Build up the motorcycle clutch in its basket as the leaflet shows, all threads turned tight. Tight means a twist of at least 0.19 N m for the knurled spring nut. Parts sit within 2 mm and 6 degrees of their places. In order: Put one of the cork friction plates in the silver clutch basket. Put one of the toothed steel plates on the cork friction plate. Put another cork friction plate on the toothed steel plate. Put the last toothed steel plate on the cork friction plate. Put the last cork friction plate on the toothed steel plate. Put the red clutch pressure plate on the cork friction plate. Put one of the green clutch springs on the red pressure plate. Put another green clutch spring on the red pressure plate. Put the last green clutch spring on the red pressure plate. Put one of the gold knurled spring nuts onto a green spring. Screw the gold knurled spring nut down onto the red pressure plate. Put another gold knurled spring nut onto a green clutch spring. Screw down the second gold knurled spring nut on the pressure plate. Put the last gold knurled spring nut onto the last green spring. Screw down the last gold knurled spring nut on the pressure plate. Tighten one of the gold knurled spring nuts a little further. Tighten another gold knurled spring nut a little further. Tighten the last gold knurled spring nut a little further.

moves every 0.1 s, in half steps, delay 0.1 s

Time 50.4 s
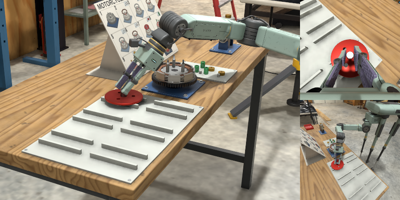C524 R484646607440577476463500593021e593618673

R504426504
R512414510500502500500
R529414525500508500500
R549426540500516500500
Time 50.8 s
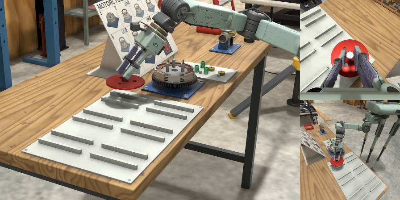C524 R485631609440577477464500593021e593611673

R564452554500520502500
R572476563500522500500
R576492567500524500500
R578500567500524500500
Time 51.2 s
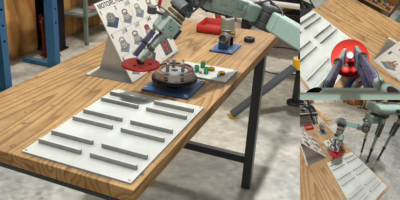C524 R499622620437576486477500597021e605605678

R578502567500524500500e587512527
R580502569498524498500
R576502567500522498500
R568502558500520498500
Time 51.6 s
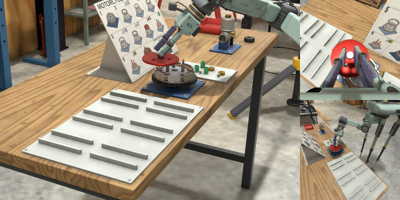C524 R515623634435576496494500600021e623606684

R554502546500518500500
R541502535500514500500
R521500521
hold
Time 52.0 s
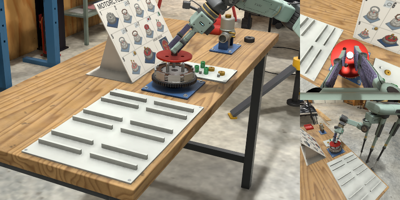C524 R525623643435576504505500600021e636607685

hold
hold
R500504500
R500512500
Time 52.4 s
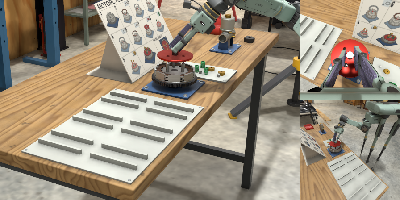C524 R525623643436576504506500600021e637607685

R500518500
R502520500
R502518500
R500516498
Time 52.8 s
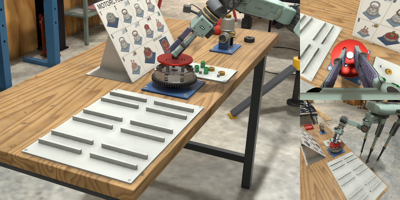C524 R525627643436576504506500600021e638609685

R500520498
R500524500
R500526500
R502524500
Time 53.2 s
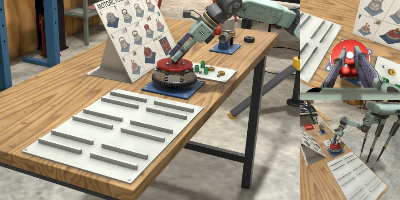C524 R525631643436576504506500600021e638611685

R502518500
R500512500
R500506500
R500504500500500500510
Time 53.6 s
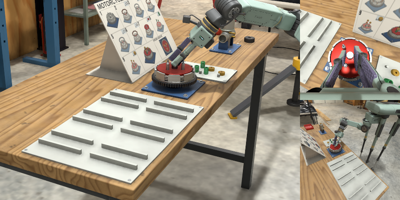C524 R525635643436576504506500600021e639614686

R500500500500500498505
R500500498
R500500500500500500500
hold
